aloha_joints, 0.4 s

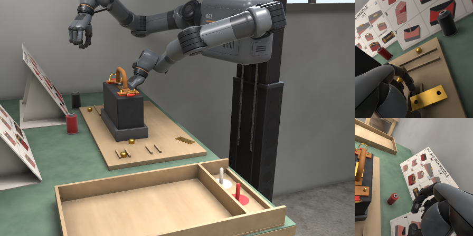R joints 34 68 -12 110 81 -79 2, 587 -287 283, 0 0 -100, 82 58 0, 9, tips 17 29 107, 25 64 109, 6 44 75, -13 40 67. L joints 83 -9 -100 80 47 -85 124, 416 -251 26, -1 1 -100, -99 -14 1, 22, tips 18 -20 108, 26 -73 109, 6 -44 75, -13 -40 67. Torso joints 695. Base. Camera 1210 1171 519, -57 -76 -32, -80 59 1
[1.446, -0.156, -1.742, 1.389, 0.824, -1.487, 2.170, 0.23, 0.018, -0.020, 0.108, 0.026, -0.073, 0.109, 0.006, -0.044, 0.075, -0.013, -0.040, 0.067, 0.594, 1.188, -0.205, 1.927, 1.411, -1.375, 0.029, 0.09, 0.017, 0.029, 0.107, 0.025, 0.064, 0.109, 0.006, 0.044, 0.075, -0.013, 0.040, 0.067, 0.695, 0.000, 0.000, 0.000]

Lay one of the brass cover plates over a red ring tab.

[1.446, -0.157, -1.742, 1.388, 0.824, -1.486, 2.169, 0.14, 0.018, -0.025, 0.108, 0.026, -0.066, 0.109, 0.006, -0.044, 0.075, -0.013, -0.040, 0.067, 0.594, 1.188, -0.206, 1.927, 1.411, -1.375, 0.029, 0.09, 0.017, 0.028, 0.108, 0.025, 0.064, 0.109, 0.006, 0.044, 0.075, -0.013, 0.040, 0.067, 0.695, 0.000, 0.000, 0.000]
